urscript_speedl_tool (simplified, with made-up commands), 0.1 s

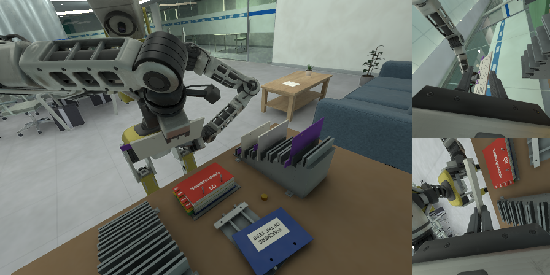R -111 215 372, -23 82 52, 38 57 -73, 4. L -134 317 506, -46 -45 -77, 28 75 -60, 36. Base. Camera 544, -6 54 84, 99 11 0

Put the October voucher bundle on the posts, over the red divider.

right: speedl(in_tool([0.103, -0.076, 0.114, 0.45, 0.08, 0.09]), a=5)
right: rq_move(255)
left: speedl(in_tool([-0.062, -0.006, 0.060, 0.06, 0.03, 0.08]), a=5)
left: rq_move(191)
set_base([0.000, 0.000, 0.00])
